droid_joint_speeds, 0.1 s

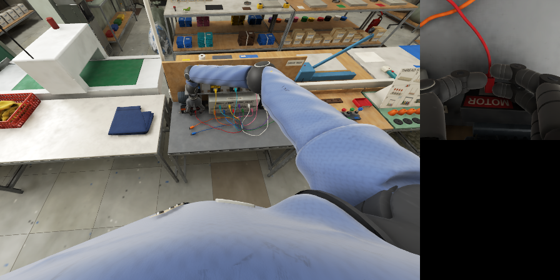R joints 75 5 -102 56 -67 -9 51, 904 60 24, 9 0 -100, -1 100 0, 5, tips 0 -16 158, 15 9 159, -15 14 159. Torso joints 877. Base. Camera 126 -7 877, 52 -3 -85, -6 -100 0

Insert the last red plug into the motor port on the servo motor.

[0.00, 0.01, 0.00, 0.02, 0.00, -0.01, 0.01, 1.00, 0.000, -0.120, 0.060, 0.000, 0.129, 0.040, 0.000, 0.110, 0.040, 0.000, 0.000, 0.000, 0.00]
